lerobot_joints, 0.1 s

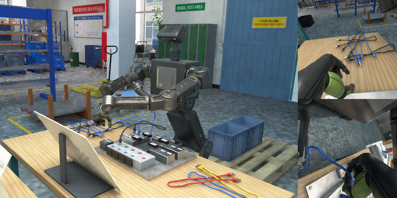R joints 54 36 -61 139 80 -75 -34, 253 -13 169, 24 16 -96, -52 85 1, 0, tips 17 38 106, 20 48 107, 6 45 63, -10 43 56, -22 42 51. L joints 73 7 -75 51 112 -72 -31, 501 -74 119, -47 -12 -87, -26 97 0, 15, tips 15 -26 124, 15 -69 126, 6 -43 74, -10 -40 66, -22 -38 59. Torso joints 453. Base. Camera 1358 1113 612, -69 -69 -23, -71 70 3
{"right_j1.pos": 53.7, "right_j2.pos": 36.2, "right_j3.pos": -60.5, "right_j4.pos": 139.3, "right_j5.pos": 80.5, "right_j6.pos": -74.9, "right_j7.pos": -34.4, "right_grip.pos": 0, "right_thumb_x.pos": 17.1, "right_thumb_y.pos": 38.5, "right_thumb_z.pos": 106.0, "right_index_x.pos": 20.5, "right_index_y.pos": 48.1, "right_index_z.pos": 107.1, "right_middle_x.pos": 6.5, "right_middle_y.pos": 44.9, "right_middle_z.pos": 62.8, "right_ring_x.pos": -10.1, "right_ring_y.pos": 42.9, "right_ring_z.pos": 56.0, "right_little_x.pos": -21.6, "right_little_y.pos": 41.8, "right_little_z.pos": 51.2, "left_j1.pos": 72.5, "left_j2.pos": 6.8, "left_j3.pos": -75.3, "left_j4.pos": 50.8, "left_j5.pos": 112.0, "left_j6.pos": -71.6, "left_j7.pos": -30.9, "left_grip.pos": 16, "left_thumb_x.pos": 14.7, "left_thumb_y.pos": -26.0, "left_thumb_z.pos": 124.3, "left_index_x.pos": 15.3, "left_index_y.pos": -68.7, "left_index_z.pos": 125.9, "left_middle_x.pos": 6.3, "left_middle_y.pos": -43.2, "left_middle_z.pos": 73.7, "left_ring_x.pos": -9.9, "left_ring_y.pos": -40.4, "left_ring_z.pos": 66.1, "left_little_x.pos": -21.6, "left_little_y.pos": -38.4, "left_little_z.pos": 59.0, "t1.pos": 452.9, "forward.pos": 0.0, "left.pos": 0.0, "turn_left.pos": 0.0}

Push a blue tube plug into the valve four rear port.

{"right_j1.pos": 54.5, "right_j2.pos": 36.0, "right_j3.pos": -59.9, "right_j4.pos": 139.4, "right_j5.pos": 82.6, "right_j6.pos": -75.6, "right_j7.pos": -33.4, "right_grip.pos": 0, "right_thumb_x.pos": 18.6, "right_thumb_y.pos": 43.7, "right_thumb_z.pos": 103.3, "right_index_x.pos": 21.5, "right_index_y.pos": 42.1, "right_index_z.pos": 102.7, "right_middle_x.pos": 6.5, "right_middle_y.pos": 44.1, "right_middle_z.pos": 63.4, "right_ring_x.pos": -10.6, "right_ring_y.pos": 42.5, "right_ring_z.pos": 56.1, "right_little_x.pos": -21.1, "right_little_y.pos": 41.8, "right_little_z.pos": 51.1, "left_j1.pos": 72.5, "left_j2.pos": 6.8, "left_j3.pos": -75.4, "left_j4.pos": 50.9, "left_j5.pos": 112.0, "left_j6.pos": -71.6, "left_j7.pos": -30.9, "left_grip.pos": 16, "left_thumb_x.pos": 14.6, "left_thumb_y.pos": -25.5, "left_thumb_z.pos": 124.5, "left_index_x.pos": 15.6, "left_index_y.pos": -67.9, "left_index_z.pos": 125.7, "left_middle_x.pos": 6.2, "left_middle_y.pos": -43.2, "left_middle_z.pos": 73.8, "left_ring_x.pos": -9.9, "left_ring_y.pos": -40.6, "left_ring_z.pos": 66.2, "left_little_x.pos": -21.1, "left_little_y.pos": -38.6, "left_little_z.pos": 58.2, "t1.pos": 452.9, "forward.pos": 0.1, "left.pos": -0.1, "turn_left.pos": 0.0}
